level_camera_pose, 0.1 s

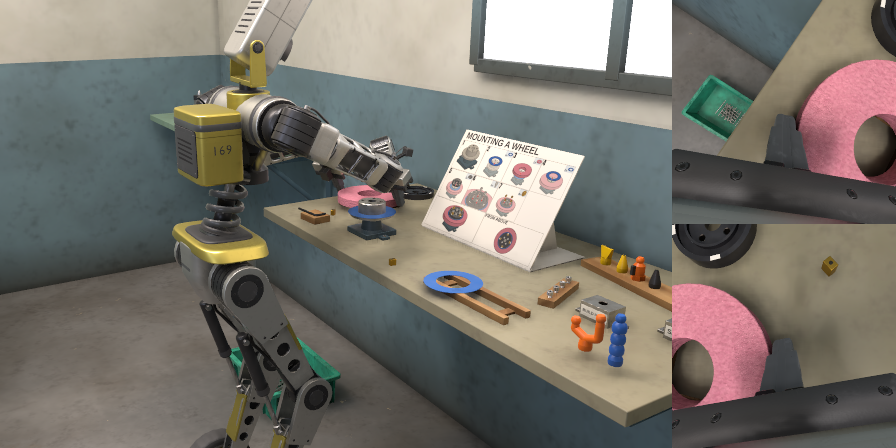R 194 585 2073, 31 87 40, 79 0 -62, 0. L 16 585 2214, 31 87 39, 78 0 -62, 0. Base. Camera 619, 0 30 95, 100 0 0
R548646768531587540579500438000 L504646803531587539578500438000 B500500500

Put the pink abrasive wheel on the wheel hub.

R548646769
